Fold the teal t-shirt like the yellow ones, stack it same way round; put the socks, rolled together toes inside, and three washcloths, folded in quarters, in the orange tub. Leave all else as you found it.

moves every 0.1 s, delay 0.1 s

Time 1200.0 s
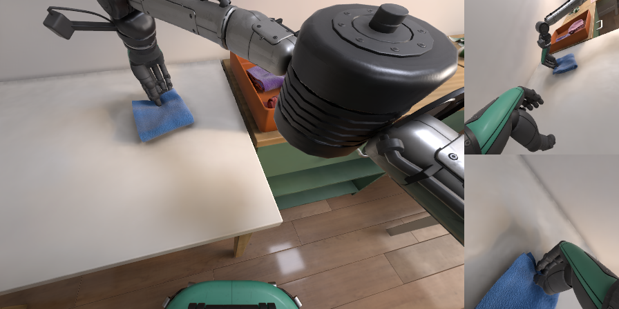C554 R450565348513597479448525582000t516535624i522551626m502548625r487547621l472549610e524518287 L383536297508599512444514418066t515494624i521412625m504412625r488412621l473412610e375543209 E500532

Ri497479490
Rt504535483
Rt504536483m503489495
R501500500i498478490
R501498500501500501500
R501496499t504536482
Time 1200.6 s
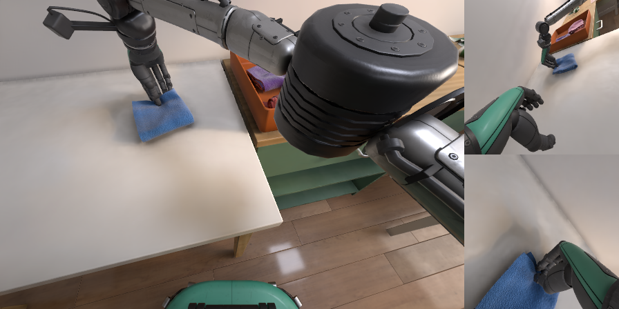C554 R450564348513597479448525582000t516536624i521551626m505549626r487547621l472549610e524518287 L383536297508599512444514418066t515494624i521412625m504412625r488412621l473412610e375543209 E500532

R501494498501500501500
R502492498501500501500
R502491497502500501500
R502490496
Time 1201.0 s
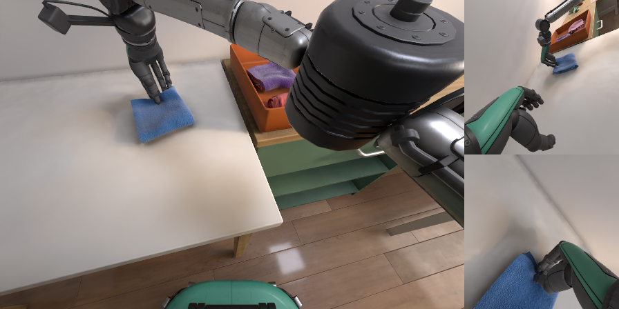C554 R450562347512597481448523582000t516536625i521550626m506548626r487547621l472549610e527516288 L383536296508599512444514418066t515494624i521412625m504412625r488412621l473412610e375543209 E500532

R502490496501500501500
R503491496
R503491496501500501500
R503491495
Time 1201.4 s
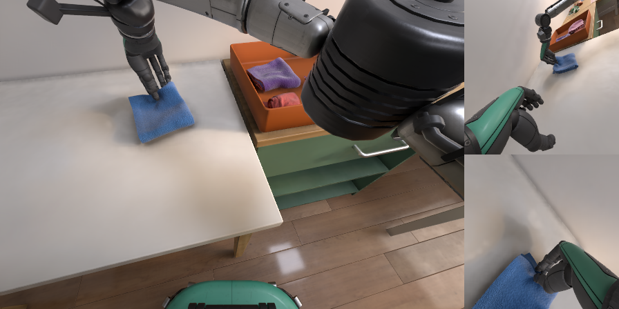C554 R451559346511598483448520583000t516536625i521550626m506548626r487547621l472549610e531514289 L383536297508599512444514418066t515494624i521412625m504412625r488412621l473412610e375543209 E500532

R504491495
R504492494501500500500
R504492494
R504493494
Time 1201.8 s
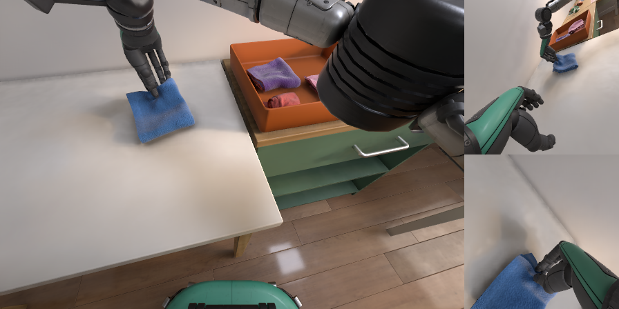C554 R453554344510598484447519583000t516536625i521550626m506548626r487547621l472549610e535512290 L383536297508599512444514418066t515494624i521412625m504412625r488412621l473412610e375543209 E500532

R504494494e508493500
R503495495500500501500
R503495495
R502497497
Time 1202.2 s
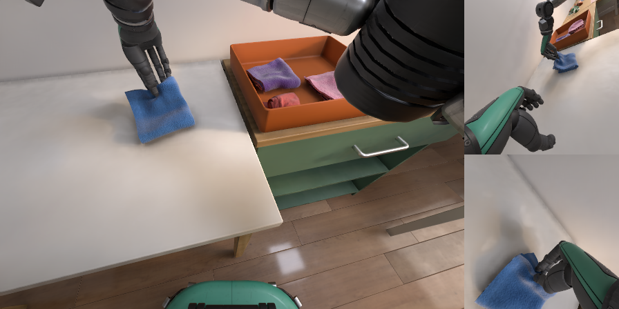C554 R454552341509598485447518583000t516536625i521550626m506548626r487547621l472549610e539510291 L383536297508599512444514418066t515494624i521412625m504412625r488412621l473412610e375543209 E500532

R501498499
hold
hold
R500500499501500500500
R500499499
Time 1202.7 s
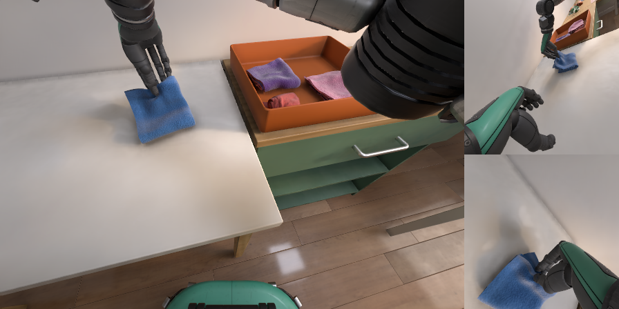C554 R455551341509598485447518583000t516536625i521550626m506548626r487547621l472549610e540510291 L383536297508599512444514418066t515494624i521412625m504412625r488412621l473412610e375543209 E500532

R501497498502500501500
R502496496502500501500
R504495495503500502500
R504494495504499502500
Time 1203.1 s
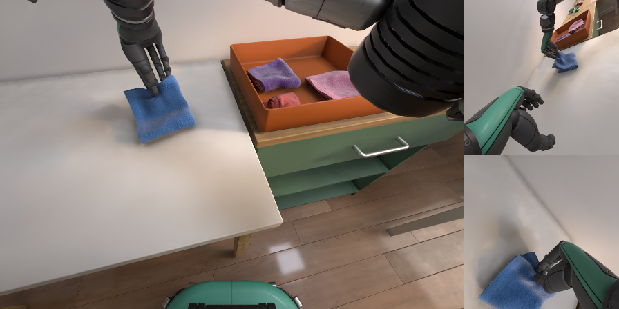C554 R455551340508599487447515583000t516536625i521550626m506548626r487547621l472549610e542509291 L383536297508599512444514418066t515494624i521412625m504412625r488412621l473412610e375543209 E500532

R504493494504499502500
R504493492504500503500
R504494492505500503500
R505494493505500503500
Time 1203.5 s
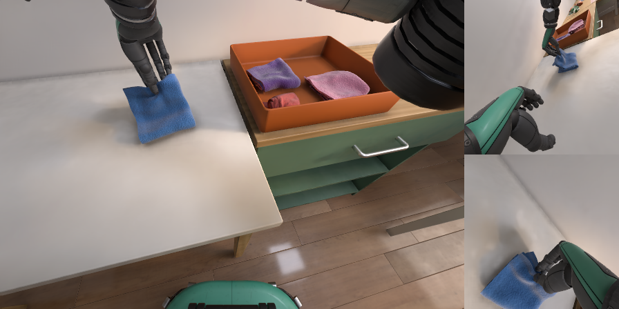C554 R456548338505600492446509584000t516536625i521550626m506549626r487547621l472549610e548508292 L383536297508599512444514418066t515494624i521412625m504412625r488412621l473412610e375543209 E500532

R505494492505500503500
R505494492504500503500
R505495492504500503500
R505495492504500503500
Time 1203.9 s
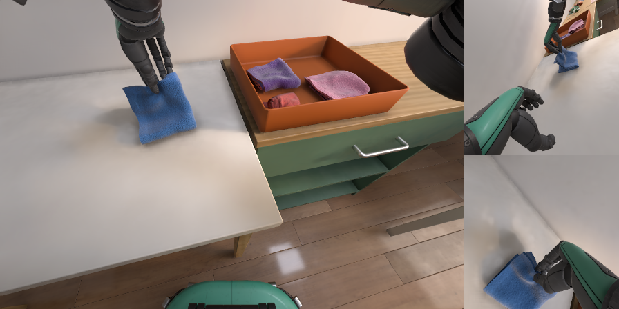C554 R458545334500600501446499584000t516536625i521551626m506549626r487547621l472549610e554506292 L383536297508599512444514418066t515494624i521412625m504412625r488412621l473412610e375543209 E500532

R505496492504500502500
R505496493504500502500
R504497494503500502500
R503498496503500502500
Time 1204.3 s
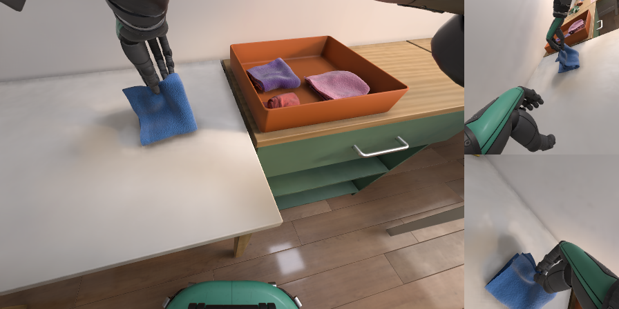C554 R460543331496600507446492584000t516536624i521551626m506549626r487547621l472549610e560505291 L383536297508599512444514418066t515494624i521412625m504412625r488412621l473412610e375543209 E500532

hold
R501499500500500500500
hold
hold
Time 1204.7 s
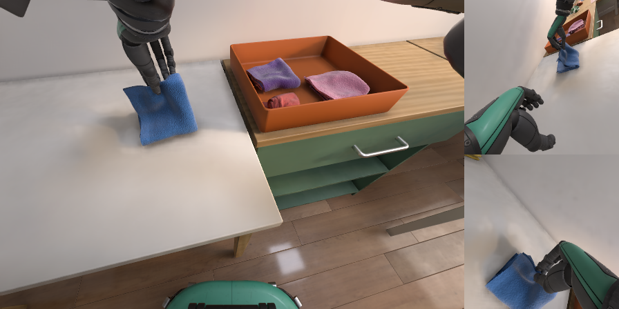C554 R461543330494599510446489584000t516536624i521551626m506549626r487547621l472549610e562505291 L383536297508599512444514418066t515494624i521412625m504412625r488412621l473412610e375543209 E500532

hold
hold
hold
hold
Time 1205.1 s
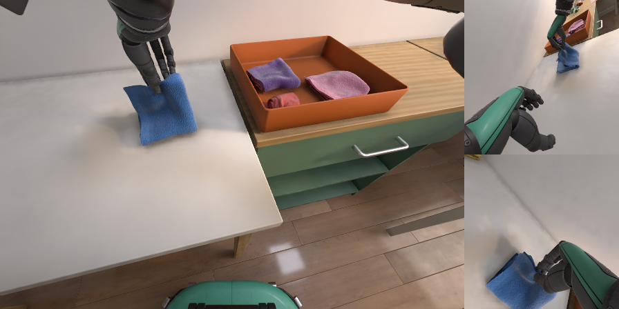C554 R461543330494599509446489584000t516536624i521551626m506549626r487547621l472549610e562505291 L383536297508599512444514418066t515494624i521412625m504412625r488412621l473412610e375543209 E500532

hold
R502498497
R504496494e503494498
R505495492
R505495490499500499500
R506496489
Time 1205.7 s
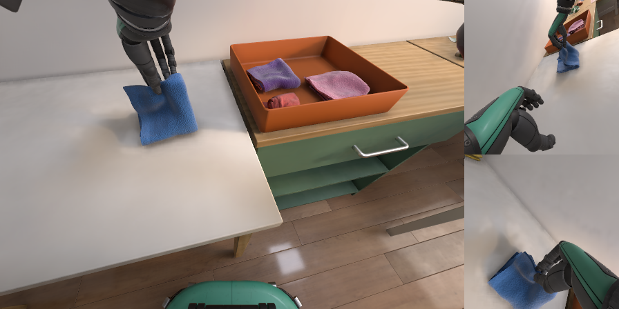C554 R462542329494599509446489584000t516536624i521551626m506549626r487547621l472549610e563504291 L383536297508599512444514418066t515494624i521412625m504412625r488412621l473412610e375543209 E500532

R507496489499500499500
R508496489498500499500
R508497488
R508498487498501499500
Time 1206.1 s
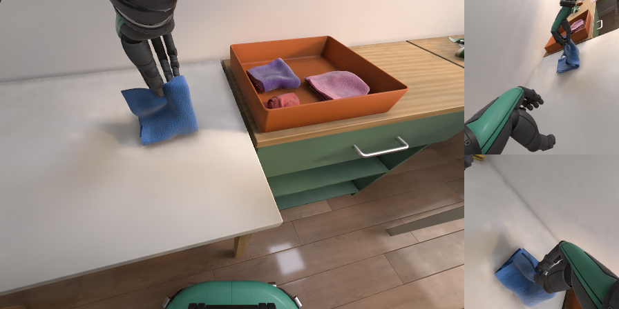C554 R465540324496600507446492584000t516536624i521551626m506549626r487547621l472549610e566503290 L383536297508599512444514418066t515494624i521412625m504412625r488412621l473412610e375543209 E500532

R508499487
R508501486498500499500
R509503486497500498500
R509504486497500498500
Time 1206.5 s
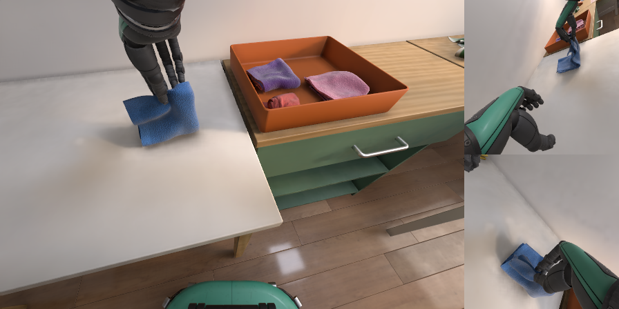C554 R469540318497600505447494584000t516536624i521551626m506549626r487547621l472549610e569502289 L383536297508599512444514418066t515494624i521412625m504412625r488412621l473412610e375543209 E500532

R509505486498500498500e508496497
R508506487498500499500
R508506488497500499500
R507507488497500498500
